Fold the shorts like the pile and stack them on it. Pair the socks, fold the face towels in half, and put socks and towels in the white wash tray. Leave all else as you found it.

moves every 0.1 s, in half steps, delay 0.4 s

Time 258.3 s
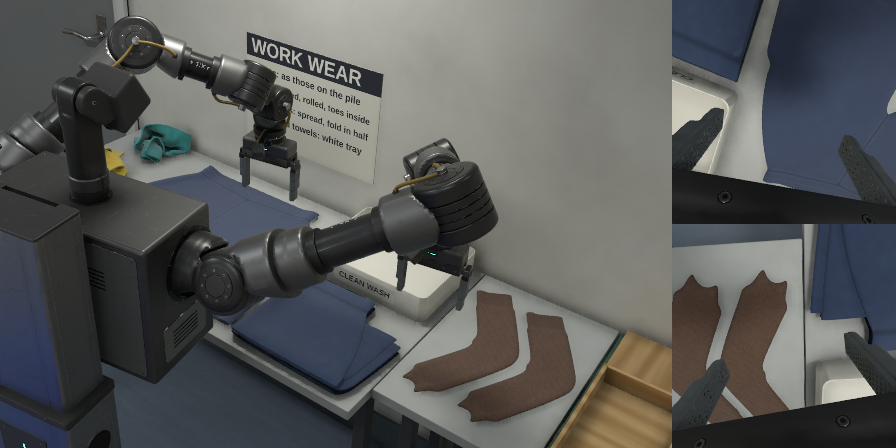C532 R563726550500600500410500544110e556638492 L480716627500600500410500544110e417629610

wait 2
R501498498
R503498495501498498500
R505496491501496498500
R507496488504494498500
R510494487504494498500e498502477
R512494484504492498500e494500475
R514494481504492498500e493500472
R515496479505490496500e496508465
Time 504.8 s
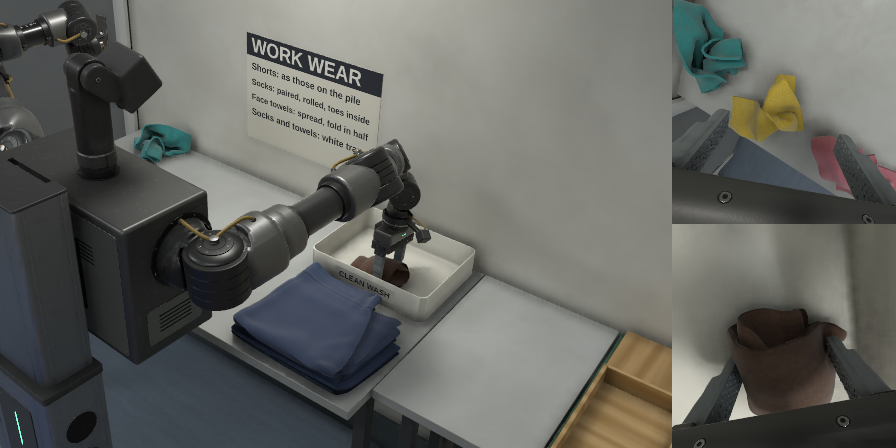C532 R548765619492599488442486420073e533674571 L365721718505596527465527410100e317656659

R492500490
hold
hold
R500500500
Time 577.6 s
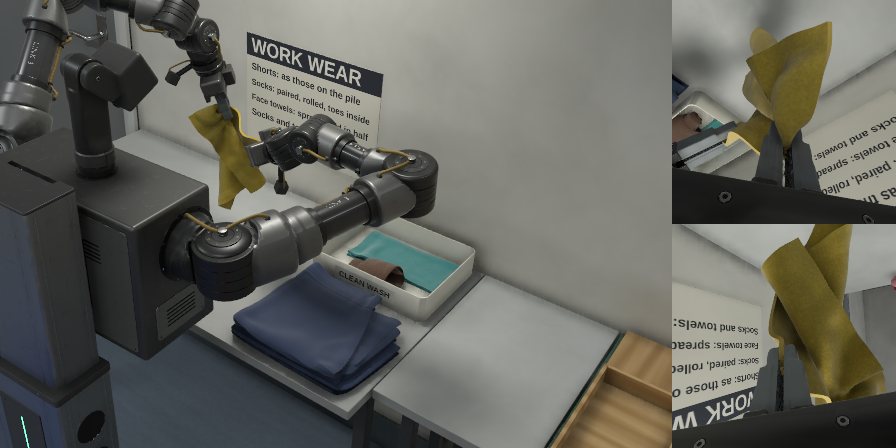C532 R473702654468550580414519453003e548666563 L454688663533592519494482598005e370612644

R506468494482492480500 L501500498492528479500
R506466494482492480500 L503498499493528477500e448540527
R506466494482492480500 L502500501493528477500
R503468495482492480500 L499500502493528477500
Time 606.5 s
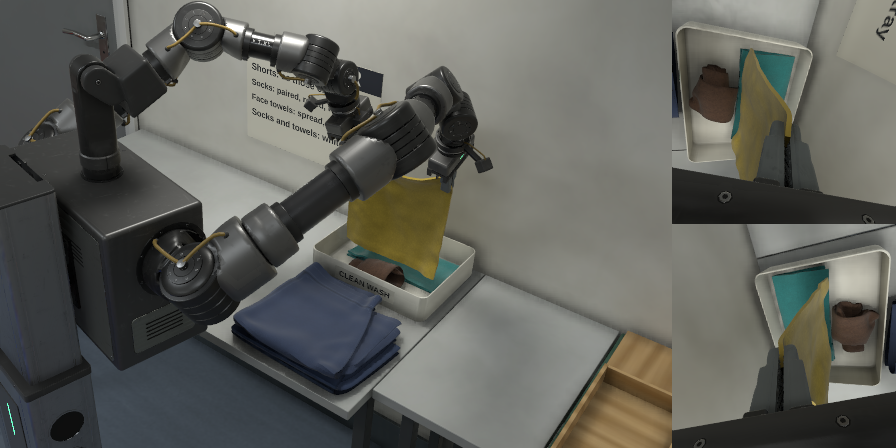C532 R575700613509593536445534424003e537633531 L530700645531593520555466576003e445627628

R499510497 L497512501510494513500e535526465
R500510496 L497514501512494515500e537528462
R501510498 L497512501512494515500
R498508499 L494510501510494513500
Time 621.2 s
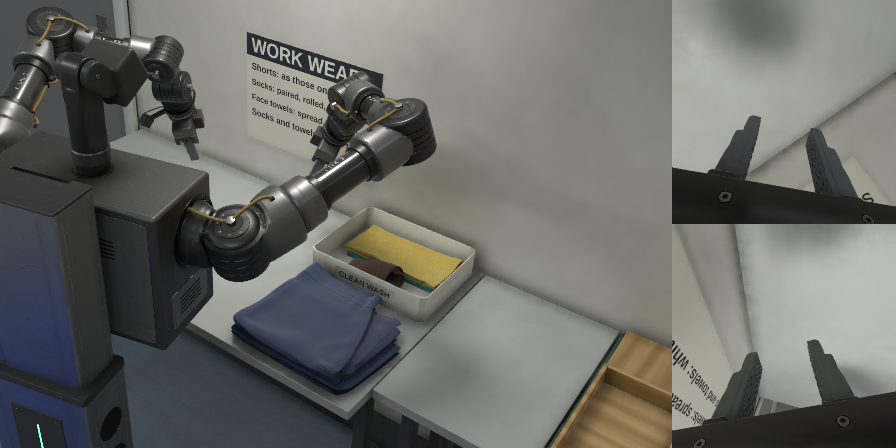C532 R504720665469584545466534412045e547653576 L424724686514592537483466592045e356645656

R461492483506506525500 L395510506499476494500e410498482
R458490484508506526500 L396510504499476494500e413496477
R458492484507506528500 L397510503499476494500e411500473
R461492483507508528500 L397512500498476492500e406514470
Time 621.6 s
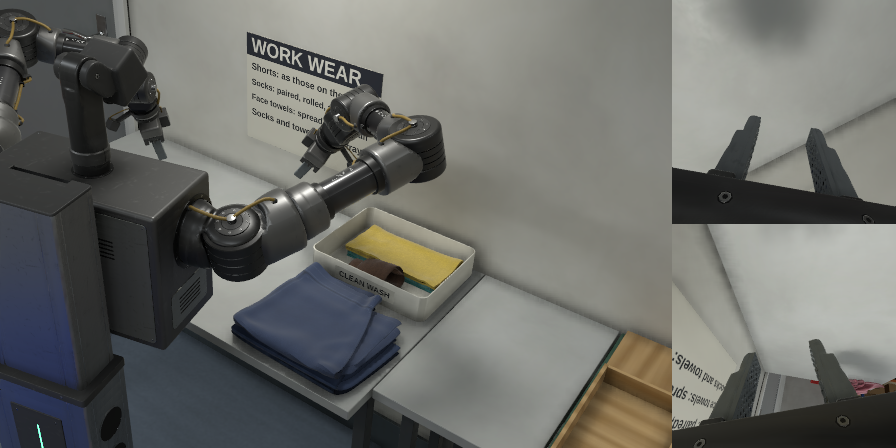C532 R495718661455574550455530416048e552659571 L400726688512591539465467588045e336647655

R461490483507506528500 L397512500498476492500
R460490485508506526500e514528481 L395512499497474489500
R460490485508506526500 L396514497498474487500
R463490484506508525500 L397516495499472486500
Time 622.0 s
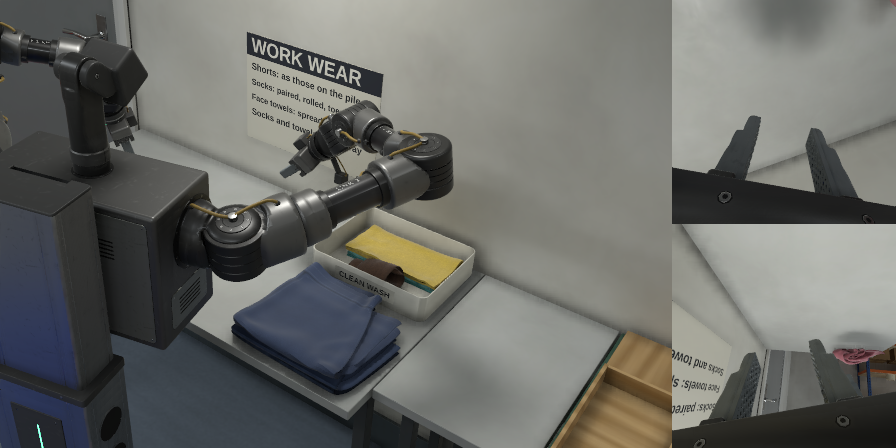C532 R488717658447565555447525419048e556665567 L382728688510591540452470582045e318647650

R463490484507508528500 L398518494498474487500
R463490484508506526500 L398518491498474487500
R463490484508506526500 L399520489498474487500
R461488483508506526500 L397520488498472487500
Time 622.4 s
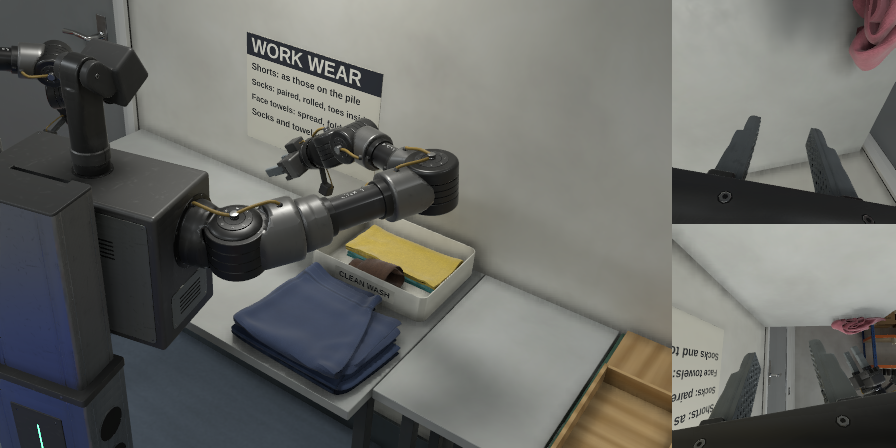C532 R480715655439552560439519423048e559671563 L362731688511591541435476572045e298655641

R461490483507506528500 L397522488498472487500
R464490482507506528503 L398522486498472487500
R466492483508506526500 L399522485498472487500
R467490485506506525500 L406522485498474487500
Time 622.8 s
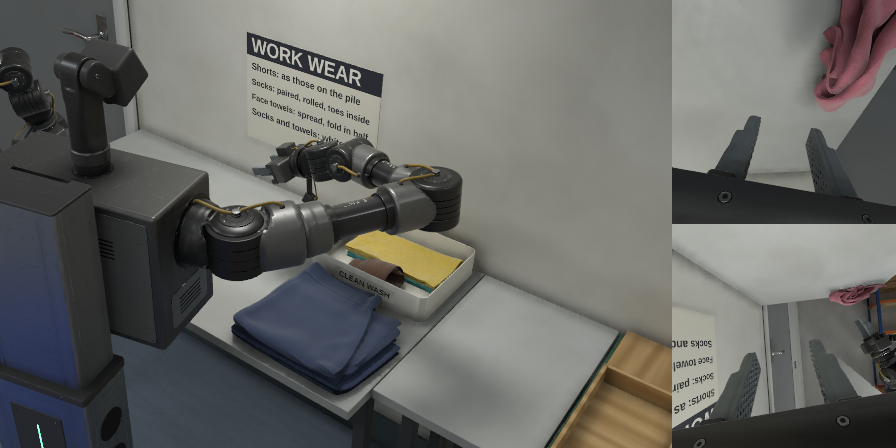C532 R471713652434536566433510427048e561679561 L339735686512590542420484558045e281665628

R476494490504504517500 L436516489498484492500
L473506495
hold
hold
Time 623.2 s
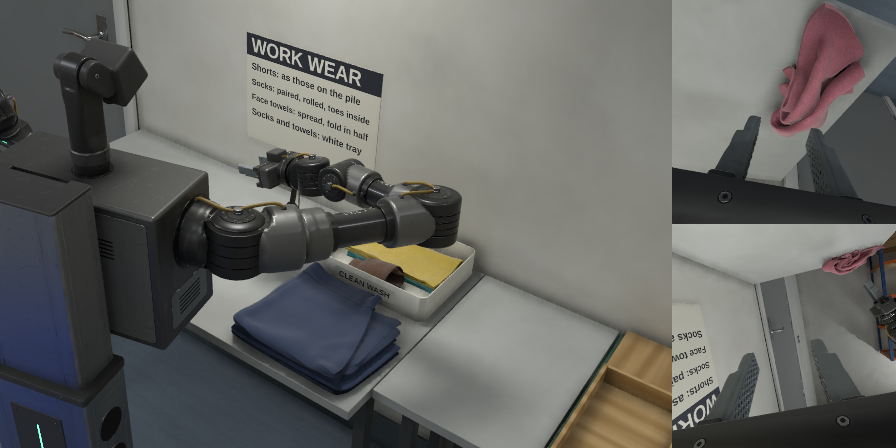C532 R465711649432522570429501430051e561688560 L320739682513589543410492542045e269676613

hold
hold
hold
hold
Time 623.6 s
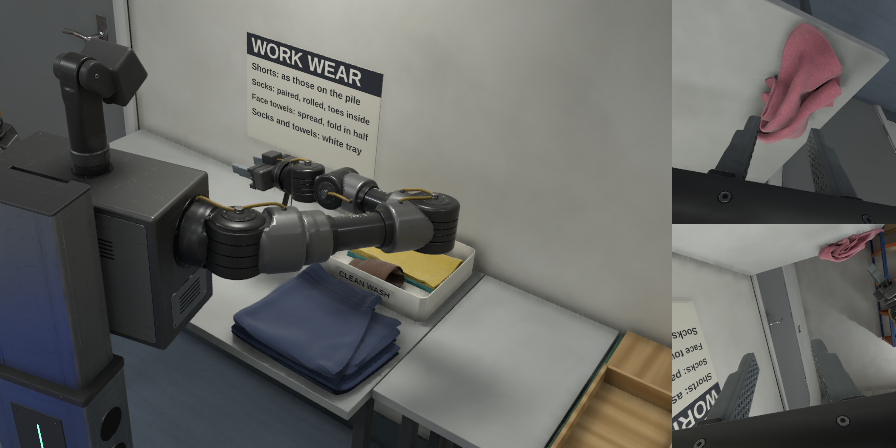C532 R464711649432521570428500430051e560689560 L319740682513590543409493542045e268678610

hold
hold
L491526499497504501497
L482550498494510501496
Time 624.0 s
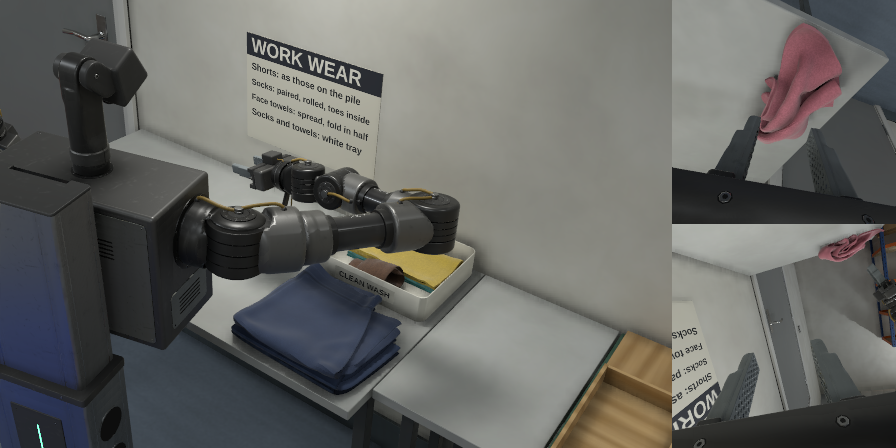C532 R464711649432521570428500430051e560689560 L318740682512590543409493542045e268678610

L479564496493512503500
L480558497493514503497
L487552499493514503500
L490546501493512503500
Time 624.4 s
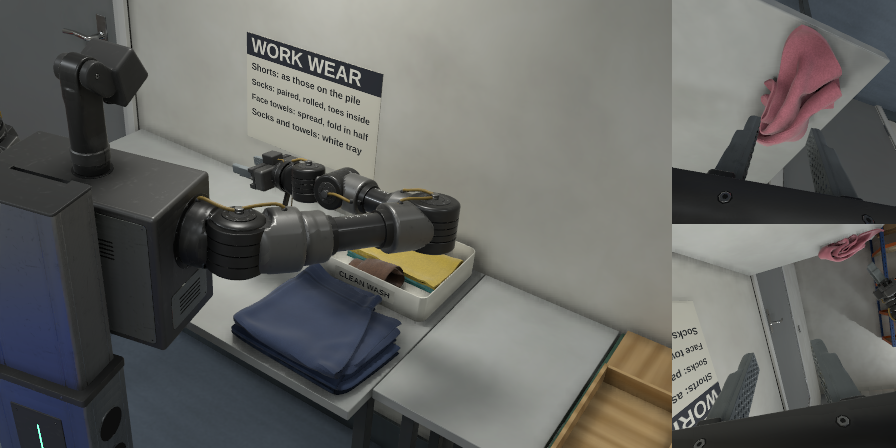C532 R464711649432521570428500430051e560689560 L316746682514591540411493546041e267679609

L496542502496508502500
L497538505
L500534507
L504532509
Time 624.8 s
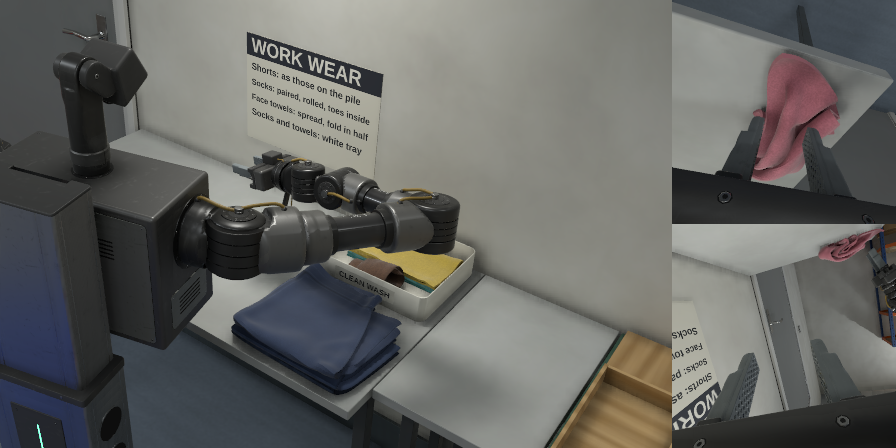C532 R464711649432521570428500430051e560689560 L314756682515593534416493554038e268680610

L509528512
L508524514
L505516510
hold
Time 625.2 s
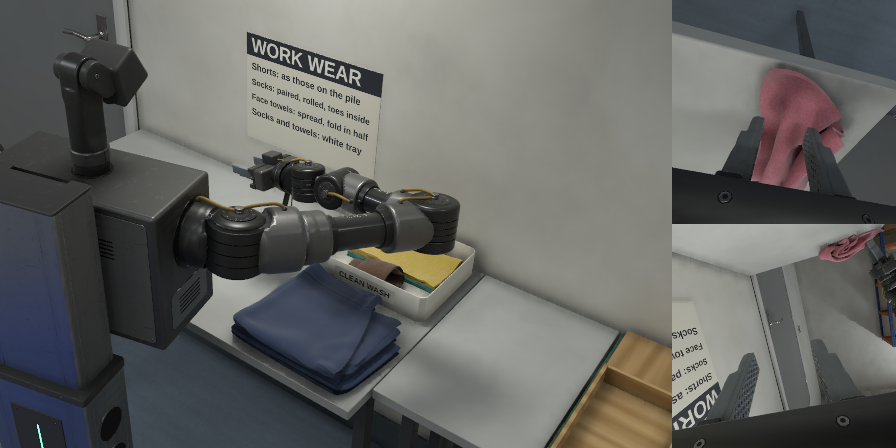C532 R464711649432521570428500430051e560689560 L314763684515593534416493554038e269680613

hold
L501498498500500500462
hold
hold
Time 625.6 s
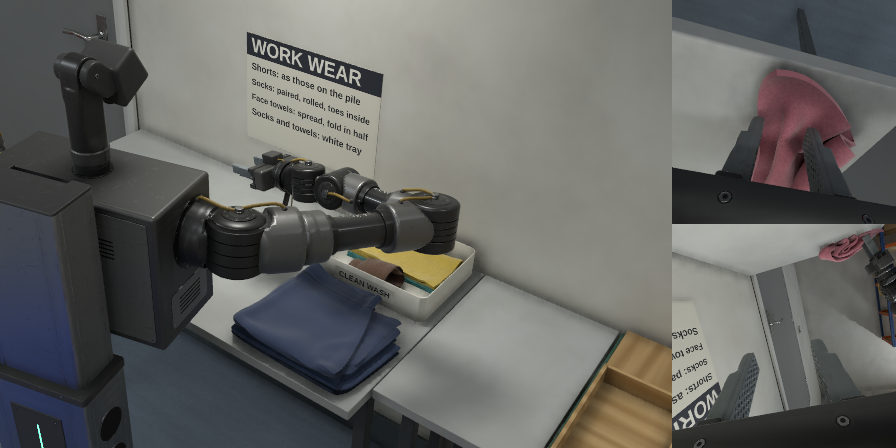C532 R464711649432521570428500430051e560689560 L315766685515593534416493554038e271680615

hold
hold
hold
hold
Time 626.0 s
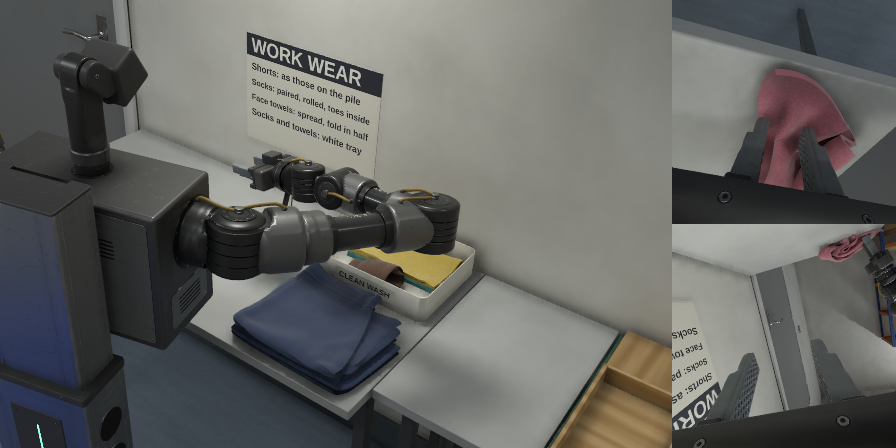C532 R464711649432521570428500430051e560689560 L315766685515593534416493554015e271679615

hold
L502478504
L507458507
L514444508
L516444508
L520444510
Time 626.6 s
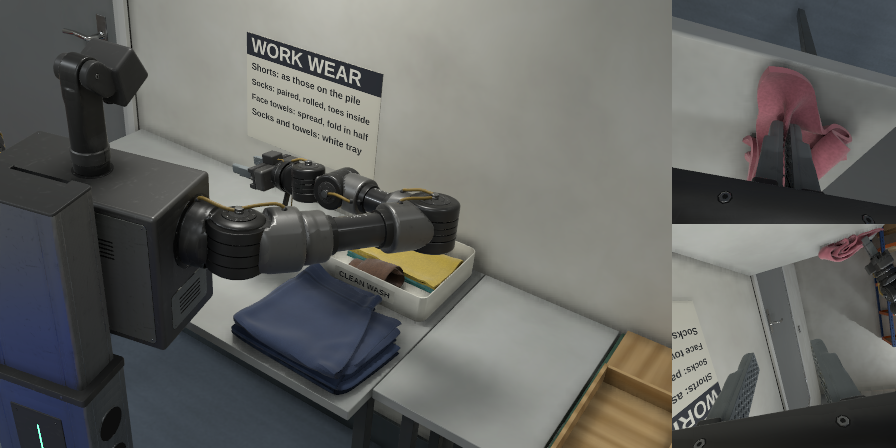C532 R464711649432521570428500430051e560689560 L315763686515593534416493554004e270679615

L521444511
L526444511502502501500
L530444509504504500500
L538444511507504500500
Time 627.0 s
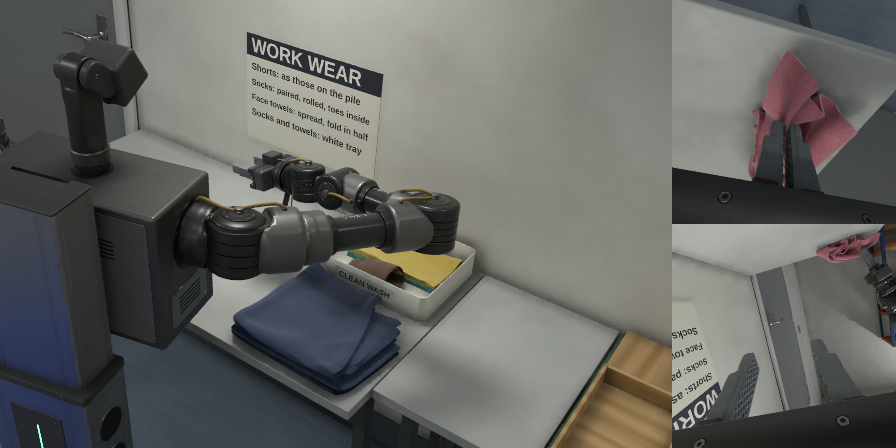C532 R464711649432521570428500430051e560689560 L319752687515593534416493554004e271677616

L543442510507504500500
L549442509506504501500
L554442507506504501500
L557444507509504501500
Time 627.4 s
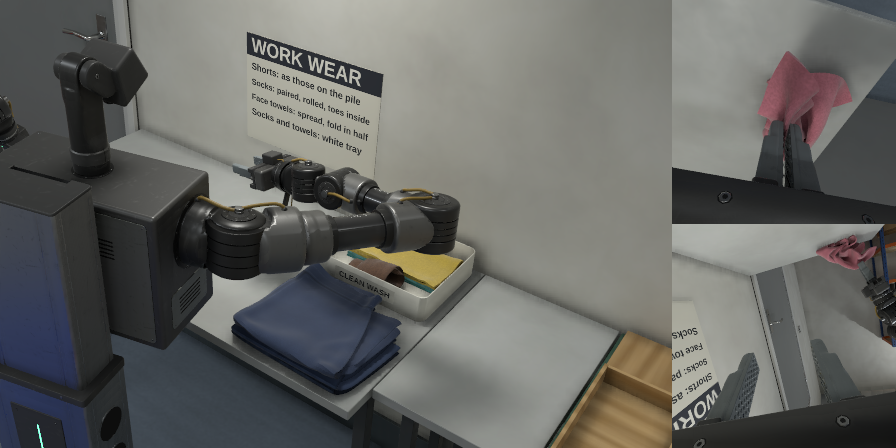C532 R464711649432521570428500430051e560689560 L324742689515592536417492556004e273674619

L560444506e525464527
L558446505507504500500e528460527
L556448504507504500500
L557452502506504501500
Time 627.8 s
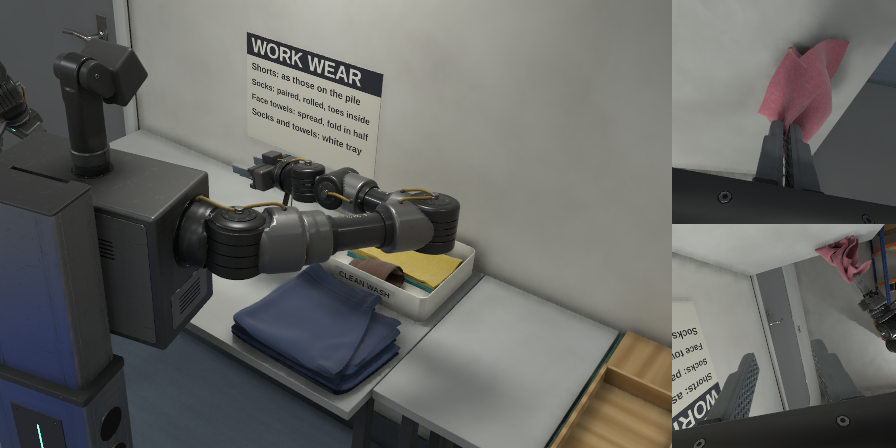C532 R464711649432521570428500430051e560689560 L336730691516590541419488557004e277669624

L558452501503504502500e540454530
L559452499502504504500e546442528
L560454497501504503500e547436522
L560456495501504503500e550436519
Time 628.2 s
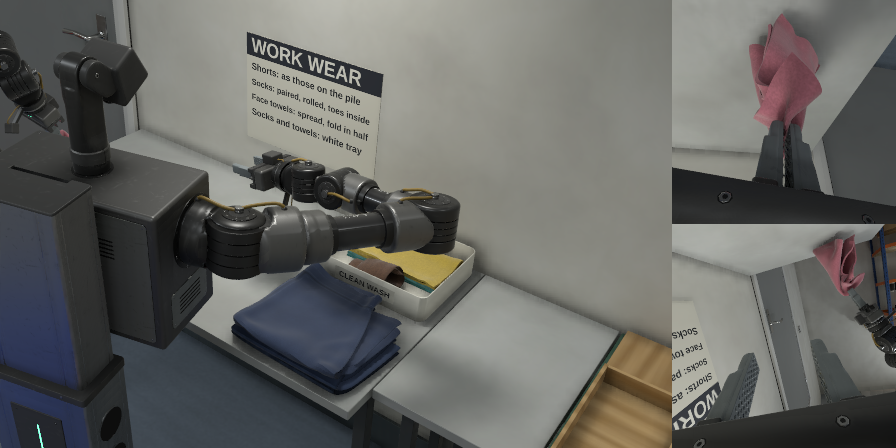C532 R464711649432521570428500430051e560689560 L347720692517588544420486558004e283662630

L560456495501504503500
L563456494502506504500e555444517
L565458493e560438513
L565458493501504503500e564438511
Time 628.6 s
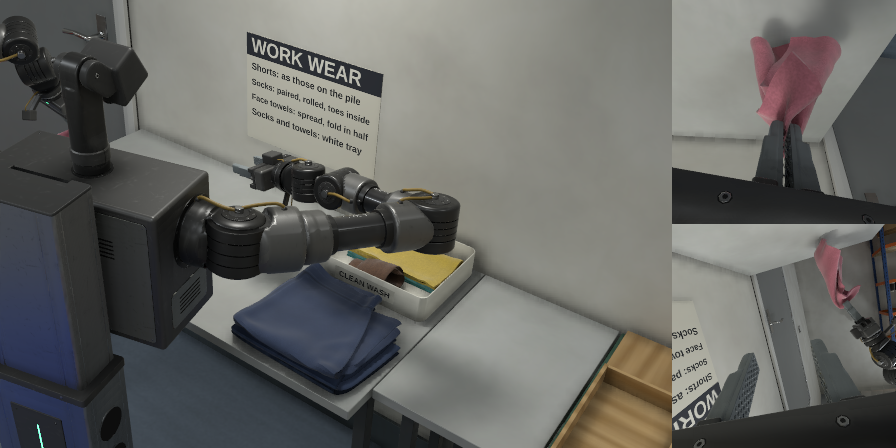C532 R464711649432521570428500430051e560689560 L359711691516588544422484560004e292650635

L566460491501504503500
L566462491502504504500
L566466491502504504500
L566468491501506503500e566448500
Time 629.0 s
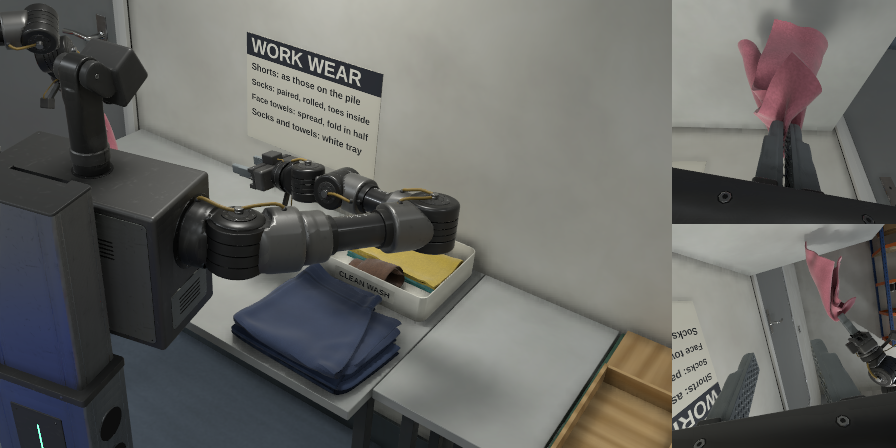C532 R464711649432521570428500430051e560689560 L370704690515588545423482562004e303638637

L566470489501506503500e567446494
L563470489500504504500e567452494
L564474488499504506500
L566476489497506505500
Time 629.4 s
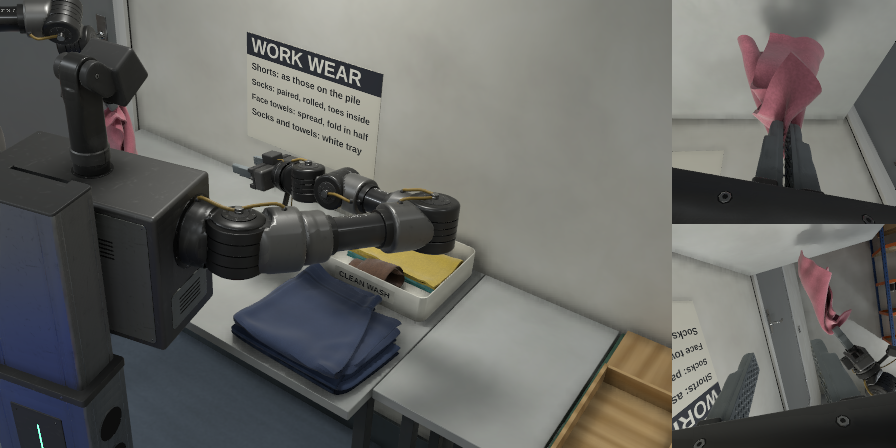C532 R464711649432521570428500430051e560689560 L383697689515588545426480564004e315630640

L567478487497506505500
L568478485496506507500
L568478485496506507500
L569478484496506507500
